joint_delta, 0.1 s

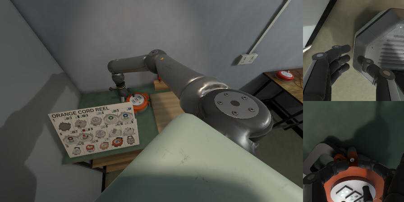R joints 80 29 -107 54 -67 3 164, 642 -306 853, 2 -3 -100, 69 -73 3, 16, tips 0 -18 129, 23 100 131, 0 16 131, -23 97 134. L joints 19 24 -128 48 0 -18 -145, 121 284 435, 1 -1 -100, 1 -100 1, 13, tips 0 17 145, 23 -15 147, 0 -15 147, -23 -15 147. Torso joints 820. Base. Head -46 52. Camera 107 -54 1540, 43 -44 -79, -72 -70 0

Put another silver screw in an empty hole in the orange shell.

R500500500500500500500501t500500500i500502498r500506494 L500500500500500500500501t500500500i500499500m500499500r500499500 B500500500
